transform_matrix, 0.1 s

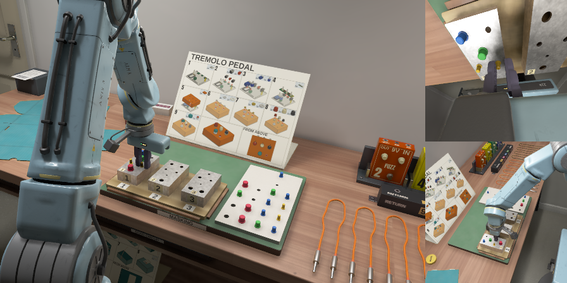R 474 134 938, 0 1 -100, 0 -100 -1, 14. Base. Camera -200 -325 1441, 82 32 -47, 39 -92 6
matrix: 1.000 -0.003 -0.002 0.474 -0.003 -1.000 0.007 0.134 -0.002 -0.007 -1.000 0.938; gripper: 0.014
base: 0.000 0.000 0.000

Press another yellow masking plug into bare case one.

matrix: 1.000 -0.003 0.000 0.475 -0.003 -1.000 0.006 0.132 0.000 -0.006 -1.000 0.954; gripper: 0.013
